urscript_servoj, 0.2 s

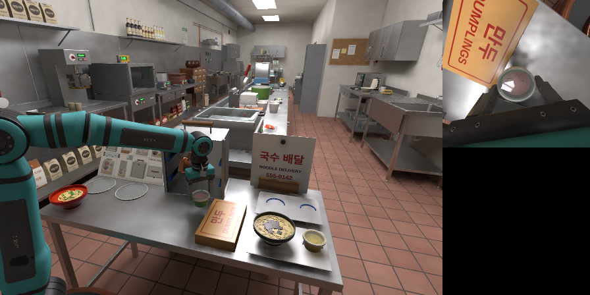R joints 57 1 106 1 73 -87, 387 -499 111, 1 0 -100, -50 87 0, 75. Base. Camera -412 -630 634, 93 5 -36, 6 -100 1
servoj([0.9961, 0.0168, 1.8501, 0.0101, 1.2687, -1.5186])
rq_move(80)
set_base([0.000, 0.000, 0.0000])

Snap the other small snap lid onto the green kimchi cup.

servoj([1.0513, 0.0919, 1.7214, 0.0073, 1.3224, -1.5717])
rq_move(103)
